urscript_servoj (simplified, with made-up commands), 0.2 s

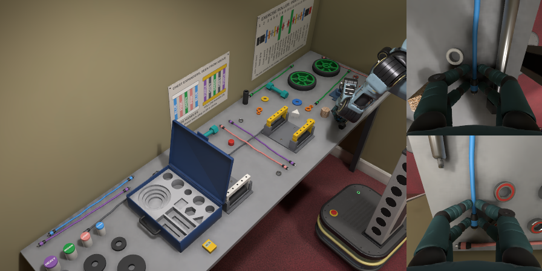R joints 8 50 -33 79 54 -66 5, 388 -394 17, 0 4 -100, 99 10 0, 2, tips 19 -10 132, 19 9 132, -19 12 130, -19 -12 130. L joints 19 5 -63 77 21 -79 65, 343 -22 16, 1 -4 -100, -99 -12 -1, 12, tips 19 13 131, 19 -14 131, -19 -15 131, -19 15 131. Torso joints 832. Base. Camera -491 1610 1447, 57 -46 -68, -63 -78 0
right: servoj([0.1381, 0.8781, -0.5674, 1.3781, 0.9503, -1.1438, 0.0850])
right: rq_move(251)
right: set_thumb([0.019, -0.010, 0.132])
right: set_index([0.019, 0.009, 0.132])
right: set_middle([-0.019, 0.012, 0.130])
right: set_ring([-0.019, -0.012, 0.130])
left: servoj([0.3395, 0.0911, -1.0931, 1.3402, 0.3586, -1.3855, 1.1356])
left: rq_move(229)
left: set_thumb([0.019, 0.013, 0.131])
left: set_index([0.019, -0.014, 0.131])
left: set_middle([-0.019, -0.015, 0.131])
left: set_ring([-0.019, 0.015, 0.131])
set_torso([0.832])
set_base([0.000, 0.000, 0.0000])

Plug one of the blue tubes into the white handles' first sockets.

right: servoj([0.1392, 0.8777, -0.5676, 1.3773, 0.9506, -1.1449, 0.0846])
right: rq_move(255)
right: set_thumb([0.019, 0.020, 0.113])
right: set_index([0.019, -0.030, 0.102])
right: set_middle([-0.019, -0.024, 0.105])
right: set_ring([-0.019, 0.023, 0.106])
left: servoj([0.3389, 0.0914, -1.0925, 1.3350, 0.3595, -1.3774, 1.1331])
left: rq_move(250)
left: set_thumb([0.019, 0.008, 0.131])
left: set_index([0.019, -0.010, 0.131])
left: set_middle([-0.019, -0.011, 0.131])
left: set_ring([-0.019, 0.013, 0.131])
set_base([0.000, 0.000, -0.0003])
